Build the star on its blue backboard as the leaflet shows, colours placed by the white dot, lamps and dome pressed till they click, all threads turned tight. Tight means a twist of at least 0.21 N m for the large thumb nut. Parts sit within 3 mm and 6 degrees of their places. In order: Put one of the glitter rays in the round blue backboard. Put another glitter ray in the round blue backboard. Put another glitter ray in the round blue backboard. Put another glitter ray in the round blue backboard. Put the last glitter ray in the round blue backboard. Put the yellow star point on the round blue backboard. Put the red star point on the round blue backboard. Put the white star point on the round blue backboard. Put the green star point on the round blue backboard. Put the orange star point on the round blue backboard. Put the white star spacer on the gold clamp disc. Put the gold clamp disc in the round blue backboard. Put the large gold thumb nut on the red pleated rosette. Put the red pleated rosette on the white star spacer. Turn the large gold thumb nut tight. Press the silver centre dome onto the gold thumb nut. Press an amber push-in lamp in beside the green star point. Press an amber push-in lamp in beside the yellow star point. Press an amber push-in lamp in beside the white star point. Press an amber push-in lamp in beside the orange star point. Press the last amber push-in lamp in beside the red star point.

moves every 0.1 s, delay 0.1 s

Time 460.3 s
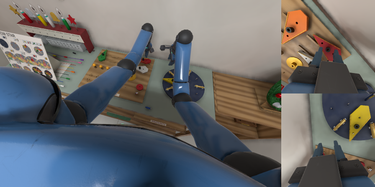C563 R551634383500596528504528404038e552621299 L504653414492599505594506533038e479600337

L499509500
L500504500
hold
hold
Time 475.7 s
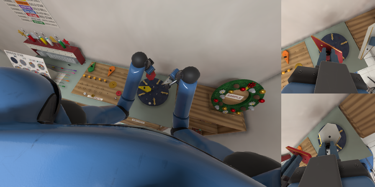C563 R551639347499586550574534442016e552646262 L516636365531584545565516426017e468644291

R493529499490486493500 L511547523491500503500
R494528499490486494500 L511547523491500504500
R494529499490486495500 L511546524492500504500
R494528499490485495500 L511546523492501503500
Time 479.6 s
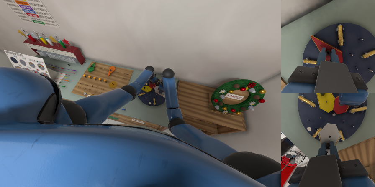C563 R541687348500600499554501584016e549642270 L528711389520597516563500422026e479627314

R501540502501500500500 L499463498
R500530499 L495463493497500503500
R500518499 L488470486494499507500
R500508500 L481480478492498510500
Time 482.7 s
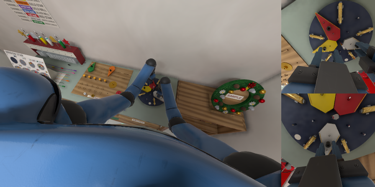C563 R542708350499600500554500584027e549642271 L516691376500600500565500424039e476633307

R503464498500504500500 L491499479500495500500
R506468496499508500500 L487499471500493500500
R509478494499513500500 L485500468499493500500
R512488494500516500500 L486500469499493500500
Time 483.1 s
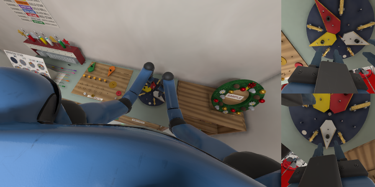C563 R544693349499600500561500579038e550643270 L512691366500600500571500430039e472639299

R513494493500517500500 L490500477500495501500
R513496494499518499500 L494500486500497501500
R511499495499515499500 L498500494
R508500496500511500500 L500501498499499500500
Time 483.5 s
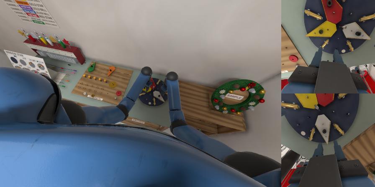C563 R549691347500600500580500560038e552644268 L508691358500600500576500434039e467644290

R505500497500506500500 L500501500
hold
hold
hold
B500501500
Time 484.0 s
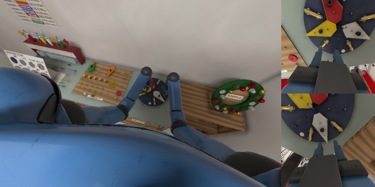C563 R551691346500600500584500554038e552644266 L508691357500600499576500435039e467644290

B500505500
B500510500
B500516500
B500522500
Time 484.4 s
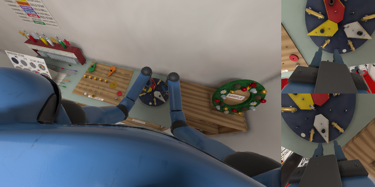C563 R550691346499600500584500554038e552644267 L507691358500600499576500435039e467644290

B500527500
B500532500
B500537500
R499500500 B500541500
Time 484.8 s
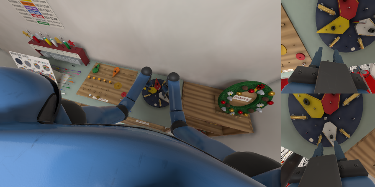C563 R551691346500600500584500554038e554644266 L508691358500600499576500435039e469644290

B499545500
B499549501
B500552501
B500555500
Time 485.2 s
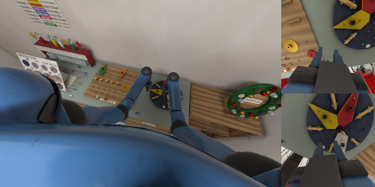C563 R551691346500600500584500554038e552644267 L508691358500600499576500435039e467644291

B500558500
B500560500
B500561500
B499562501
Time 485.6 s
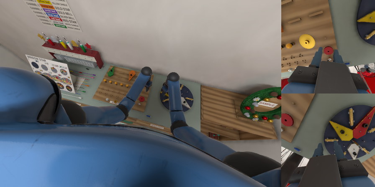C563 R551691346500600500584500554038e555644266 L508691357500600499576500435039e470644289

B499563501
B500564500
B500563500
B500562501
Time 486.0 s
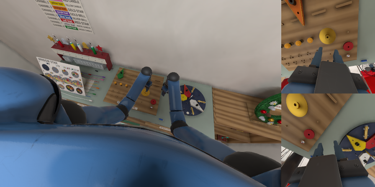C563 R551691346500600500584500554038e556644266 L508691358500600499576500435039e470644290

B499560501
B500558500
B500556500
B500554500
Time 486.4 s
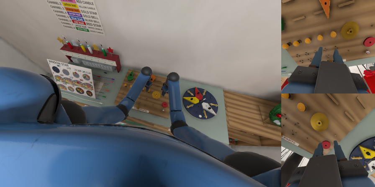C563 R551691346500600500584500554038e552644267 L508691357500600499576500435039e467644290

B499550500
B499546500
B500543501
L501499499 B500538501
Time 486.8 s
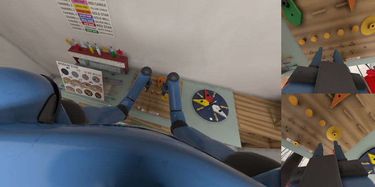C563 R551691346500600500584500554038e553644266 L508691357500600499576500435039e467644290

B500533500
B500529500
B500524500
B500518500
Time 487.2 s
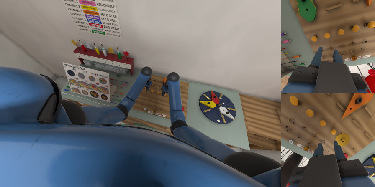C563 R551691346500600500584500554038e554644266 L508691357500600499576500435039e469644290

B500513500
B500507500
hold
hold
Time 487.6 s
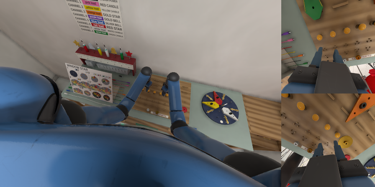C563 R551691346500600500584500554038e553644266 L508691357500600499576499435039e468644290

hold
hold
hold
hold
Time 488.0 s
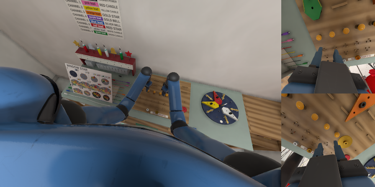C563 R551691346500600500584500554038e552644267 L508691357500600499576500435039e467644290

R500504500e500504500 L500504500e500504500
R500511500e500511500 L500511500e500511500
R501516500e500517500 L501516499e500517500
R500516500e500518500 L500516500e500518500
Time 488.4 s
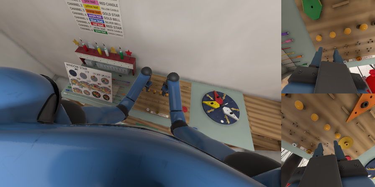C563 R551691346500600500584500554038e552643267 L508692358500600499576500435039e467643290

R500511500e500512500 L500511500e500512500
hold
hold
hold
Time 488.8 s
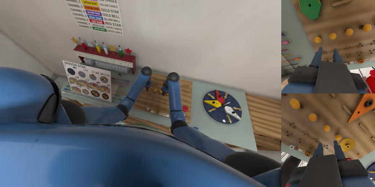C563 R551691346500600500584500554038e552644266 L508691357500600499576500435039e467645290

hold
L500500500
R501500502500502500500 L500500503
R502500506501506499500 L500501507501500499500
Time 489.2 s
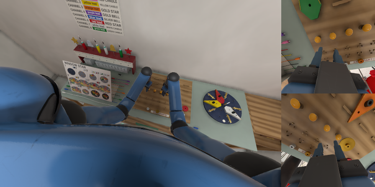C563 R551691346500600500585500553038e552644267 L508691358500600499576500435039e467644291

R505501512502511499500 L502502515502500498500
R507502516503515498500 L503503527504500497500
R508503519503517498500 L504504537506500496500
R508503520503518498500 L505505544507500495500
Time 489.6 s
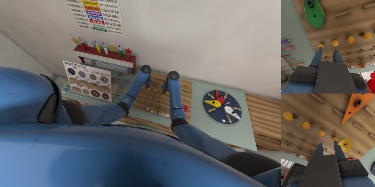C563 R553692352502600503593497537038e553643270 L509693367503600504576500435039e468643294

R509502519504519499500 L506506548507500495500
R508502519504518499500 L506505549507500495500
R508502519504518499500 L505504546507501495500
R509502520505518499500 L505504541507501495500
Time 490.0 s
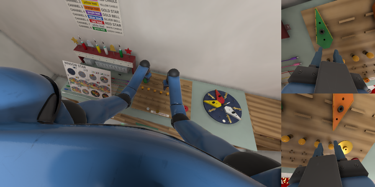C563 R557693360506600507599494510038e553640275 L512695387511599513576500435039e471636306

R509502519505518499500 L503503533506500496500
R508502519505518499500 L502501522504500497500
R508501519505518500500 L501500512503500498500
R508502519505518500500
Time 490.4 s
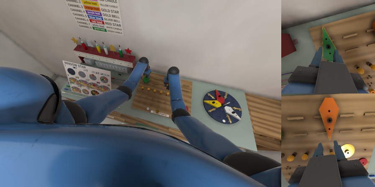C563 R561694369510599512598493481038e554636281 L513696400516597520575501434039e472629315

R508502519505518500500
R508502519505517500500
R508501519506517500500
R508501519506518501500
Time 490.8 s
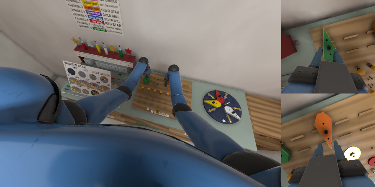C563 R565696378513598516589495455038e554632288 L513696400516596521576501435039e472629315

R508502518505516501500 L500500500
R506501514504513501500
R504500509503509500500
R502500504502503500500
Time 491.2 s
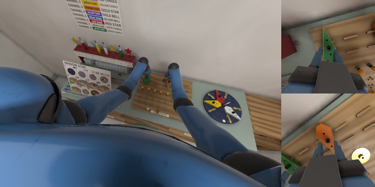C563 R568696385516597519577500436038e555626294 L513697400516596521576501435039e472629315

R500500500501500500500
hold
R500499500
hold
hold
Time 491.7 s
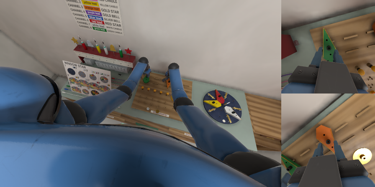C563 R568696385517596520576501435038e555626295 L513697401516596521576501435039e472629315

hold
R500503500 L502503500499500500500
R501508501 L504507501
R502512503499500500500 L504511502499500499500
R503515504 L504515502
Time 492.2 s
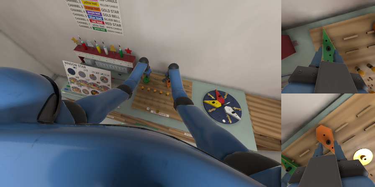C563 R568698386517596520576501435038e555625296 L514698401517597520576501434039e473628317

R503513503 L503513503
R502509501 L501508501
L500503500
hold
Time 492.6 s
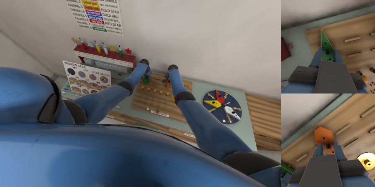C563 R569704387517597519576500435038e556620300 L515704401517597519576499435039e474624319

hold
R500500500500500500462 L500500500500500500462
R500500500 L500500500
hold
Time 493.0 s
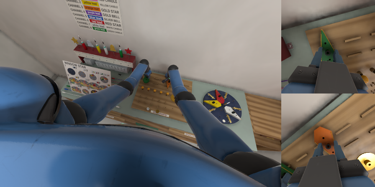C563 R569704387517597519576500435038e556619301 L515704402517597519576500435039e475624320

hold
hold
hold
hold
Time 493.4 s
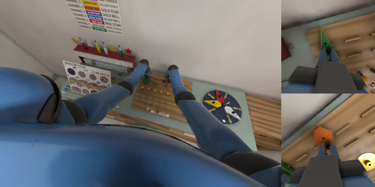C563 R569704387517597519576500435016e556620300 L515704402517597519576500435016e475624320

hold
R500494500 L500493500
R500487500 L500485500
R500478499 L500474500
R500470498 L500466498500499500500
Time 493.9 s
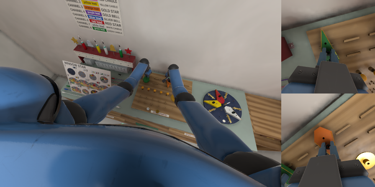C563 R569701387517597519576500435016e556621299 L515701402517597519576500435016e474625319

R501468494499498500500 L502467489498497501500
R503471487498496500500 L505472479496494501500
R506478474496491501500 L508479466495489501500
R509483462494487501500 L511484455493485502500
